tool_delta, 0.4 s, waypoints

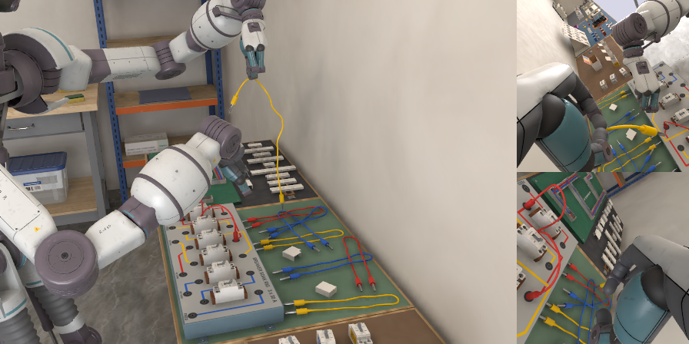R -55 623 1391, 42 89 14, -19 -7 98, 12, tips 24 35 133, 26 81 135, 9 54 93. L -28 367 1586, 0 100 -3, -25 3 97, 0, tips 24 -48 134, 28 -64 136, 9 -56 78. Base. Camera 843, -1 38 92, 100 4 0

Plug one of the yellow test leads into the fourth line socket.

R498502503500500500499t500500500i500500500m500500500 L493429511500500500501t504476485i505521484m500500500 B500500500
